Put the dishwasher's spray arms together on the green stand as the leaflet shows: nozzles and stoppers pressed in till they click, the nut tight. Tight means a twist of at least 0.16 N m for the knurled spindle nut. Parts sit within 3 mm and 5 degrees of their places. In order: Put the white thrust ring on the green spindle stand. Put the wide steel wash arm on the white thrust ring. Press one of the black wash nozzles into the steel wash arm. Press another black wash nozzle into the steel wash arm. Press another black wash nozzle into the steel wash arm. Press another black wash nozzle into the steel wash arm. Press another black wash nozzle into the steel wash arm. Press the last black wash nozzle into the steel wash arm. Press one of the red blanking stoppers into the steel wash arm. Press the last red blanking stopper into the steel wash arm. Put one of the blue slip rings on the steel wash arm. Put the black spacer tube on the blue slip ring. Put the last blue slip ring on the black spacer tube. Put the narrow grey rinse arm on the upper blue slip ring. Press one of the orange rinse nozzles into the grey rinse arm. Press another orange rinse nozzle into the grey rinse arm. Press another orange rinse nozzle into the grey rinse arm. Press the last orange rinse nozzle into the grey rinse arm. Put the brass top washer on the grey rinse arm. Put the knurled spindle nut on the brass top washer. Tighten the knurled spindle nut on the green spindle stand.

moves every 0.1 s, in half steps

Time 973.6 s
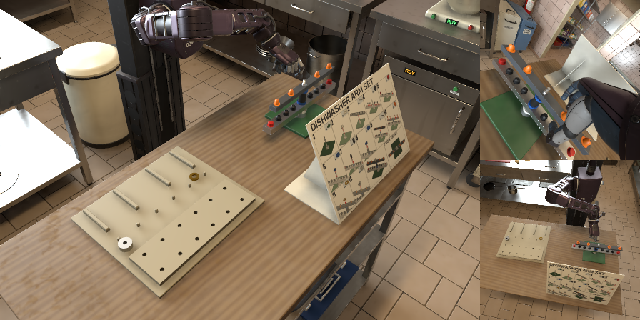C543 R538683551508600503591494459030t513510593i513569594m505536561r491534555l482533549e472621513

R394520441506492499500t500504499i500495498m500500497r500500498l501500498
R398520439507490500500t500501498i500498497m500500501r500500501l500500501
R402524434507490500500t500499499i500502500r500500501l500500501
R406524432508492499500t500499498i500502499
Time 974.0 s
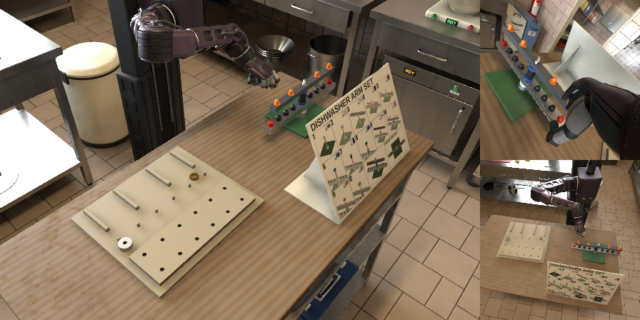C543 R518688538509599508593494464028t513511592i513567593m505536562r492534555l482533550e448628499

R407528428508492499500
R412528424508492499500
R417532420507490500500
R420534420507490500500
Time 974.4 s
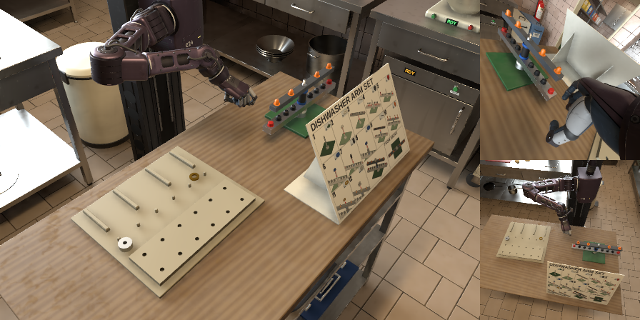C543 R500694523510598515595495470028t513512591i513567592m505536562r492534555l482533550e416641495

R425534416507490500500
R430536413508492499500
R433540408508492499500
R437542406507490500500
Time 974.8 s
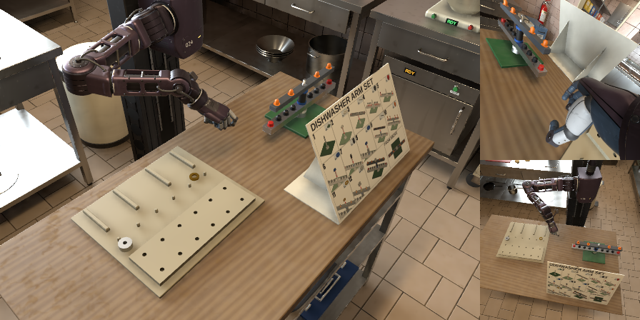C543 R486701505510597522597496475028t513512591i513567592m505536562r492534555l482533550e394653502

R440542405506490499500
R442540406506490499500
R442542406507490500500
R442542409507490500500
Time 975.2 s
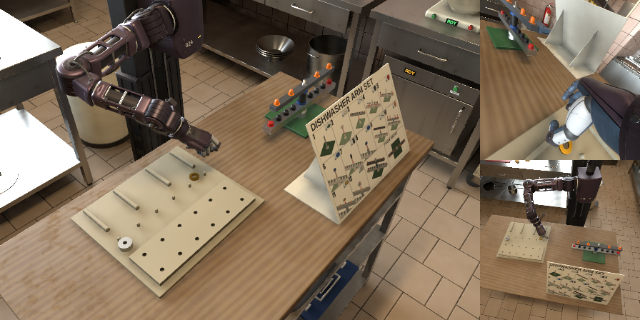C543 R473710486509596528598496481028t513512591i513567592m505536562r492534555l482533550e388656505

R455544426504492501500
R470544449503494500500
R484534474
R494516491
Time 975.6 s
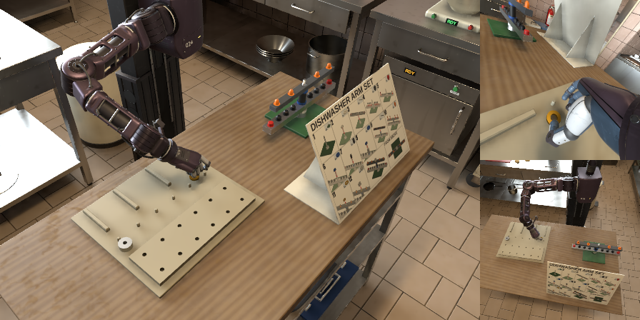C543 R468717477508595530599496485028t513512591i513567592m505536562r492534555l482533550e391655503

hold
hold
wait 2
R503498502
R505500504
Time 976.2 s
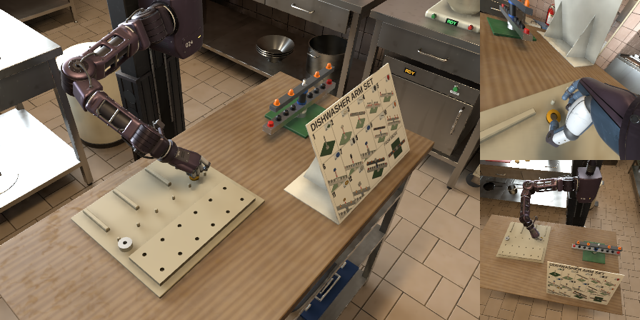C543 R468717477508595530599496485028t513512591i513567592m505536562r492534555l482533550e392655503

hold
hold
hold
R502518501
R502536501
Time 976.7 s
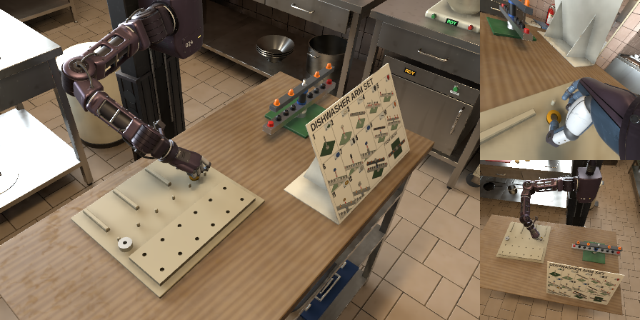C543 R468719477508595530599496485028t513512591i513567592m505536562r492534555l482533550e392655503

R500542500
R500532500
R502518501
hold
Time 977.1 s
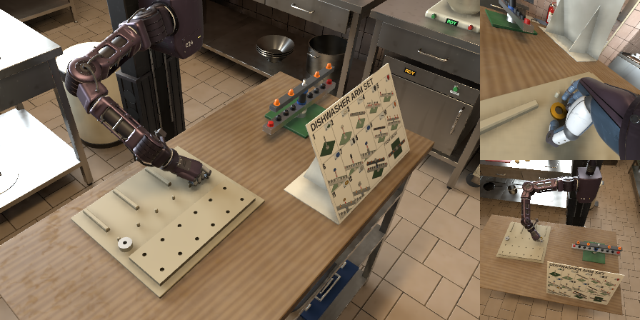C543 R468725476508595530599496485028t513511591i513567592m505536562r492534555l482533550e395655501

R500502503
hold
hold
R500482503500502500500
R500462503500506500500t499500500
